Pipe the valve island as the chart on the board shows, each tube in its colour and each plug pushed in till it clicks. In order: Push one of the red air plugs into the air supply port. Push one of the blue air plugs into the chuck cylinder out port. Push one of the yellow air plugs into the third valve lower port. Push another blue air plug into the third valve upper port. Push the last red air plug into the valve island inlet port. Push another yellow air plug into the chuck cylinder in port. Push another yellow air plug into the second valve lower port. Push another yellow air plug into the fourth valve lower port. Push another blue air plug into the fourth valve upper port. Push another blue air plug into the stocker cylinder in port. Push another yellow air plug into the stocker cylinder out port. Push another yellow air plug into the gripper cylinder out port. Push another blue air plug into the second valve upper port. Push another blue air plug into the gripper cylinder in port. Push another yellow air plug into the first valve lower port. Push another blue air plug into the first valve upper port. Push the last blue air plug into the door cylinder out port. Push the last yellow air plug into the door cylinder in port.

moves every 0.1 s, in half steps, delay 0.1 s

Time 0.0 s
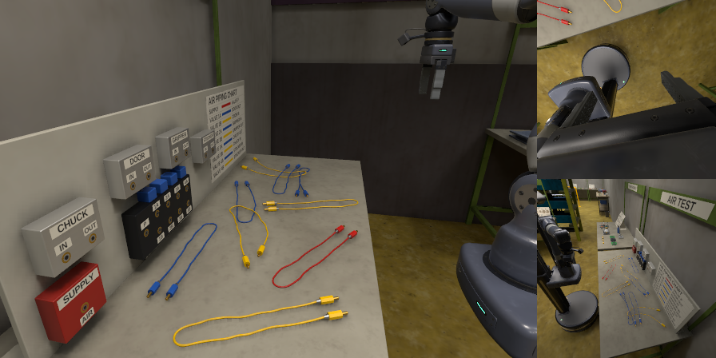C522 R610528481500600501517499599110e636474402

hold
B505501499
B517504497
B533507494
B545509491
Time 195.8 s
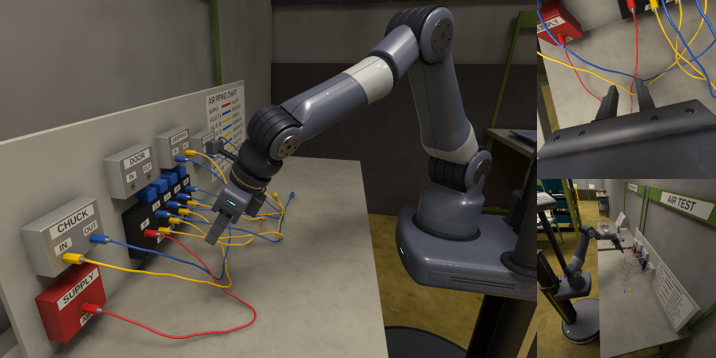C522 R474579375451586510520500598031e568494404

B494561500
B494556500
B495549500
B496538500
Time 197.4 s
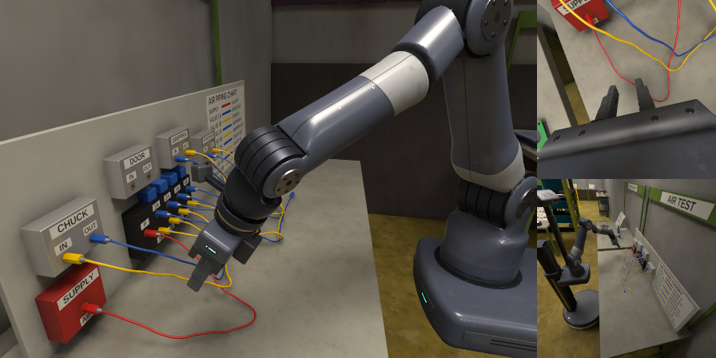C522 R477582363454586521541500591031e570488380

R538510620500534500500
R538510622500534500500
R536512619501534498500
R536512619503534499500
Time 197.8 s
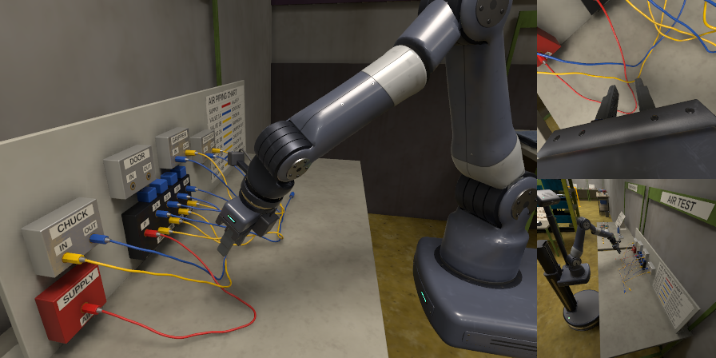C522 R484584386460587530560500580031e573484389

R536510619502534501500
R536510619500534500500
R536512619500534500500
R536512621500534500500
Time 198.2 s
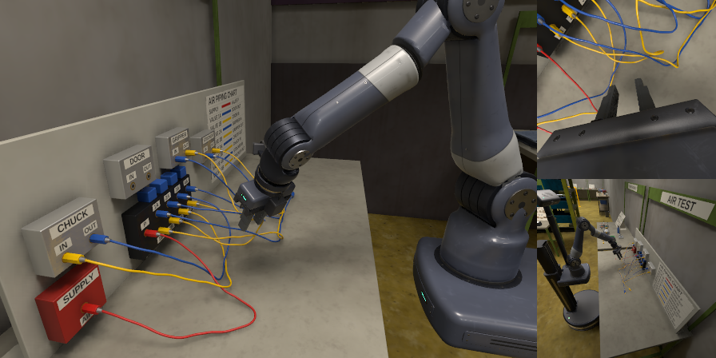C522 R492587414470587540580500560031e574483397

R538512620501534498500
R536510619503534499500
R537512618502534501500
R537512618500534500500
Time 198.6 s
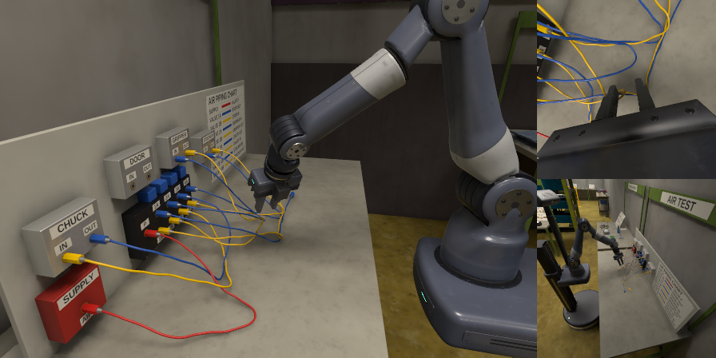C522 R500590440481587546592500538031e574484405

R536512619500534500500
R534512619503532499500
R534512619503532499500
R536512619500534500500
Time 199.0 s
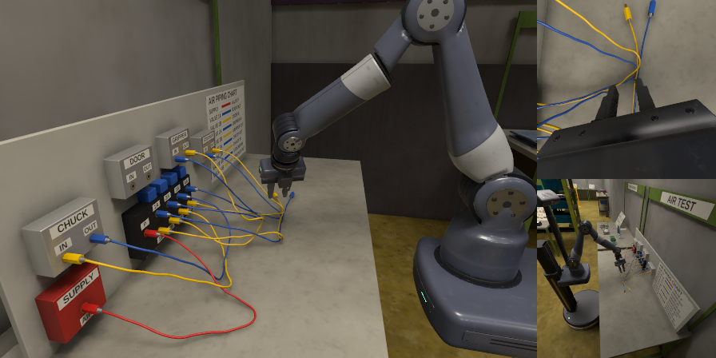C522 R508593466493587550599499514031e571487416

R536512619500534500500
R534512619502534501500
R534516614502532501500
R530522600500528500500
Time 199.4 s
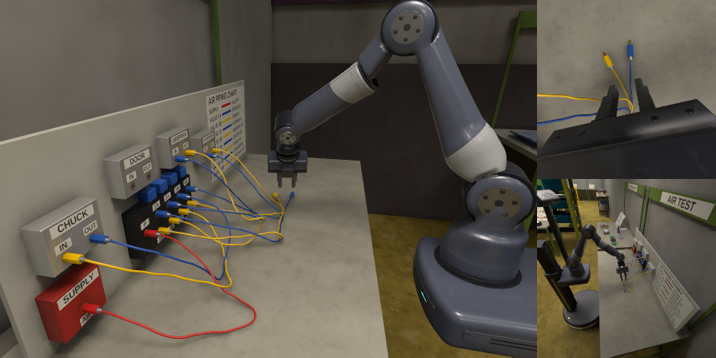C522 R515596491506587549599500489031e567492429

R523530571501520498500
R513534538502510501500
R504522514502504501500
R501506503
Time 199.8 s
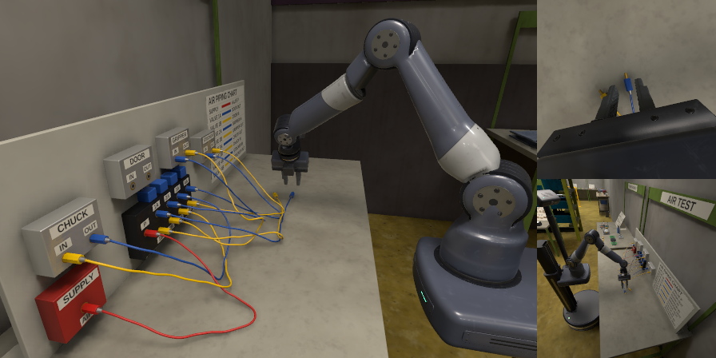C522 R518602502511587548598499479031e564498436

hold
hold
hold
hold
R501500498
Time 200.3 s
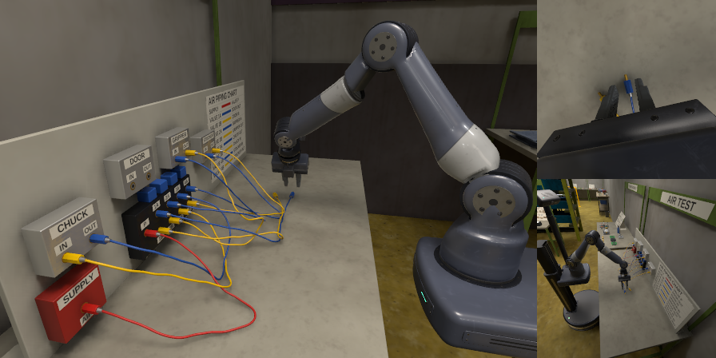C522 R518602502511587549598499479031e564498436

hold
R501498498
R501498498
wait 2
R501514503
R503530505
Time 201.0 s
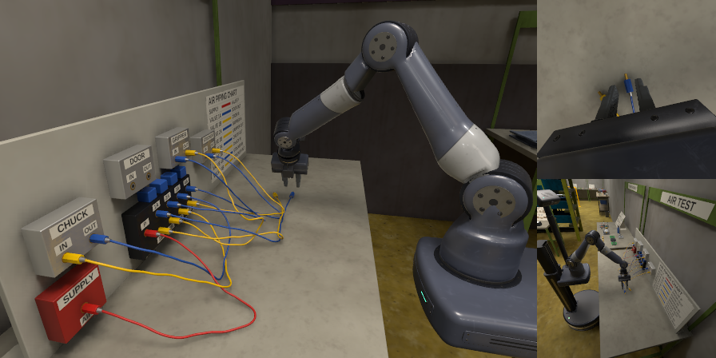C522 R518605502511587549598500479031e564498436

R503536503
R504534501
R502528501
R502524501
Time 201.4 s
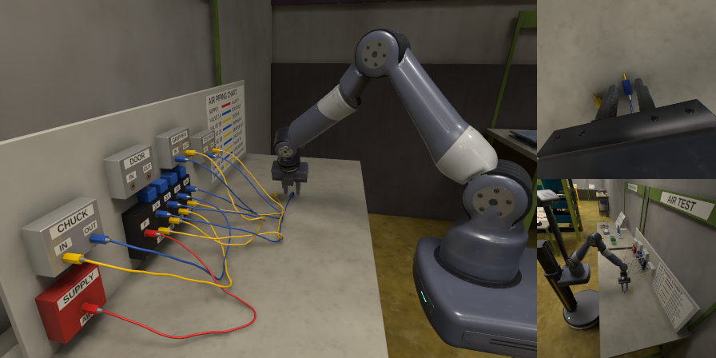C522 R518611502511587549598499479031e561502439

R500512500
hold
hold
R503500499500500500470
hold
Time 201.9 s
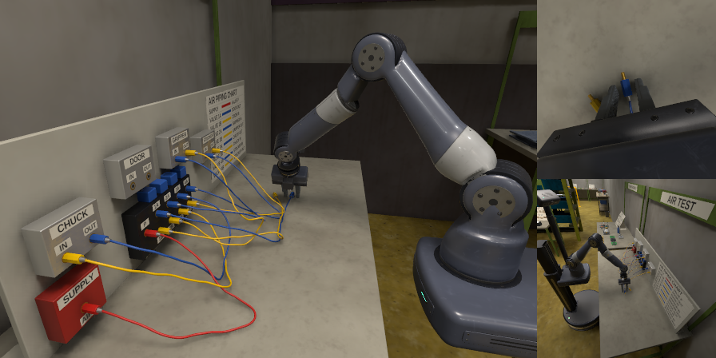C522 R518613503511587549598500479024e560503439

hold
hold
hold
hold
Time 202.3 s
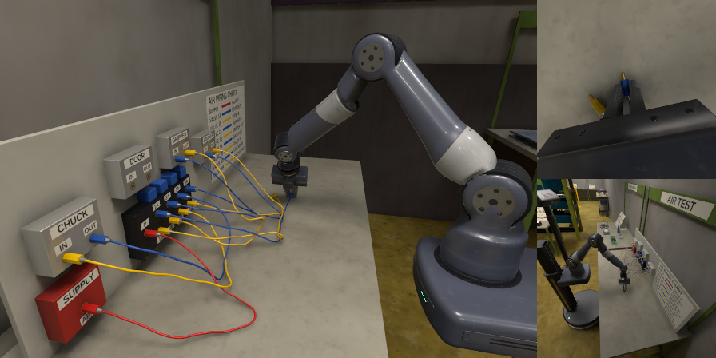C522 R518613502511587549598500479013e560503439

R502486501
R502464501
R500448500
R500446500
R500460500
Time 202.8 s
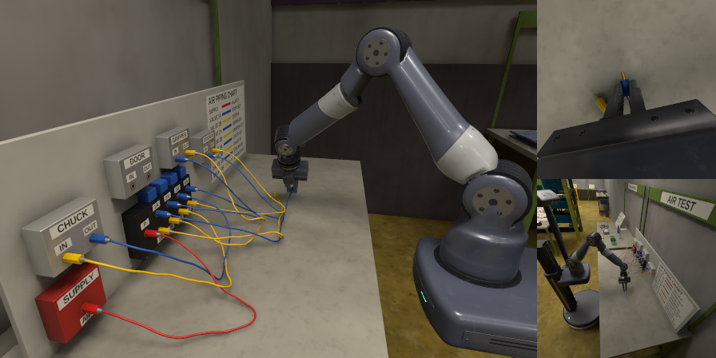C522 R518605502511587549598499479013e564498437

hold
hold
hold
hold
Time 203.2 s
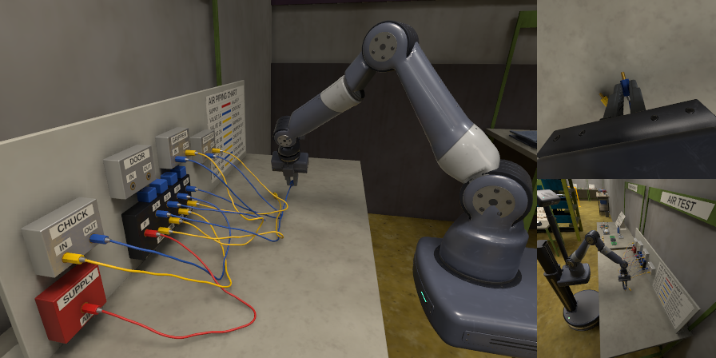C522 R518602503511587549598499479013e564498436

R513484479500490500500
R527468456500478500500
R538452428500466500500
R542444411500456500500
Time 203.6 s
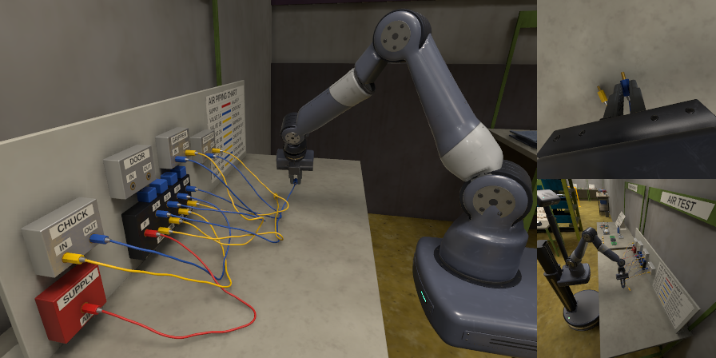C522 R523596494504586550600499494013e572489429

R536434396499450502500
R523434392498448499500
R504436392498450499500
R486438390498450499500
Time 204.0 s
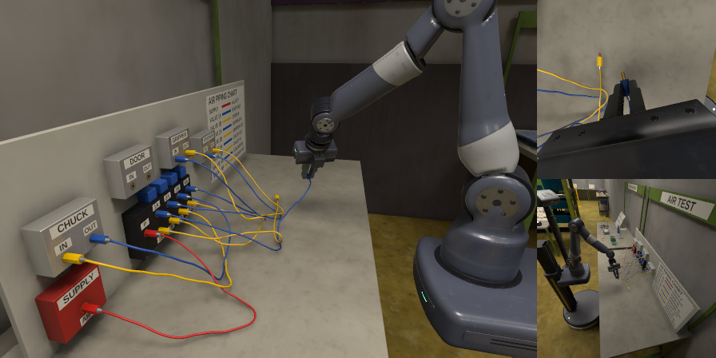C522 R528582471484586548595500531013e593477412

R468440393498452499500
R455444394498452499500
R446446396498454499500
R442444396498454499500
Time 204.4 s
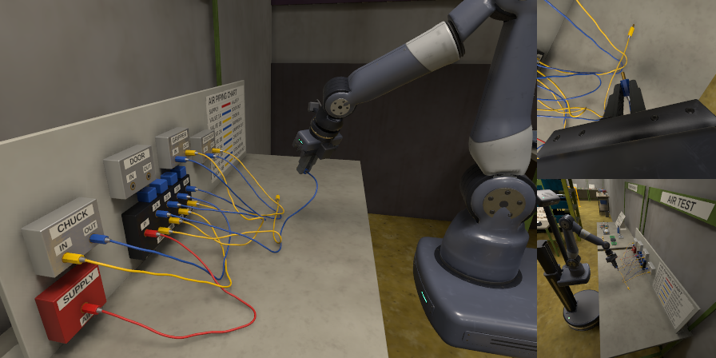C522 R519570448469586540578499562013e605475403

R438448400497456501500
R434450400497456501500
R425456408500458500500
R414464417500460500500
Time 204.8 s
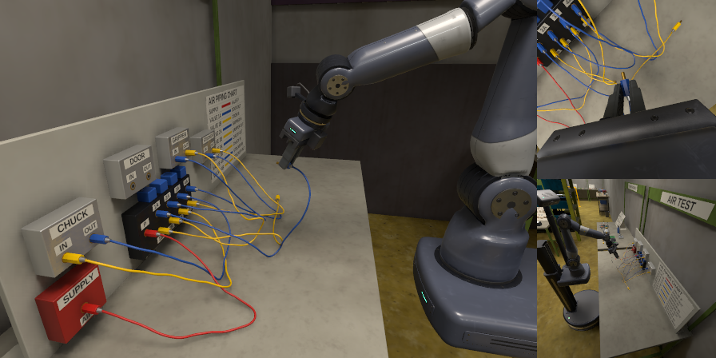C522 R505559427458586528555499584013e606474401

R402474426498466499500
R393482435497470501500
R387492448497476501500
R387498460499480502500
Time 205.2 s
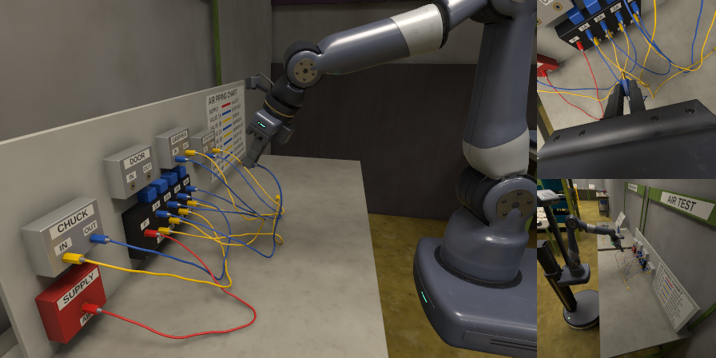C522 R483555413454587518535499594013e590477401

R383502466499482502500
R385506471499484502500
R392512477499486502500
R404518485499490502500
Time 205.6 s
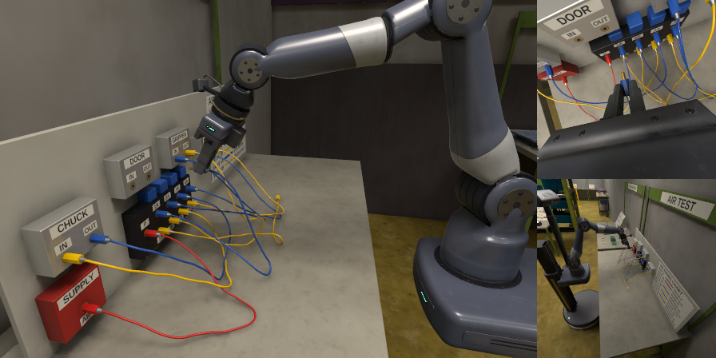C522 R457557406452587512522499597013e569486400

R423522496499494502500
R444522503
R473512504
R493502502500500500500
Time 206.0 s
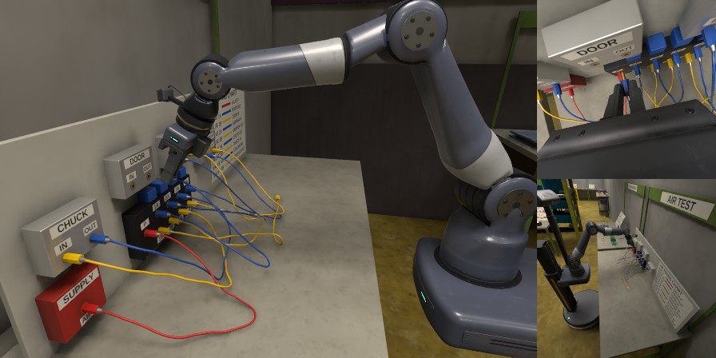C522 R446561405451587511521499598013e558493400

hold
hold
hold
hold
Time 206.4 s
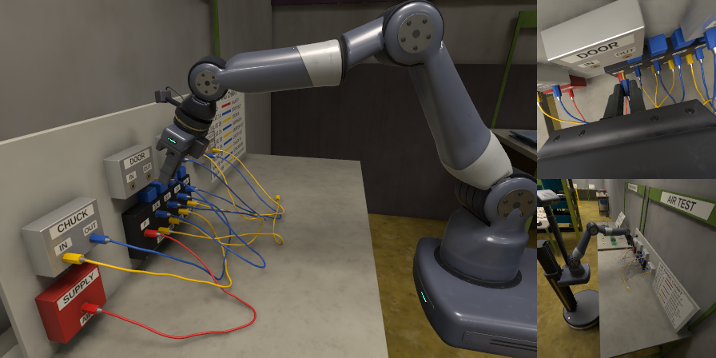C522 R446561406451587511520499598013e558494400

R503498503
hold
hold
hold
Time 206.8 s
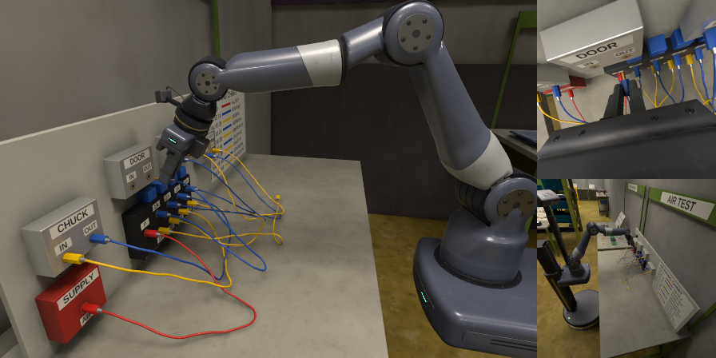C522 R447561406451587511520499598013e558494400

hold
hold
hold
hold
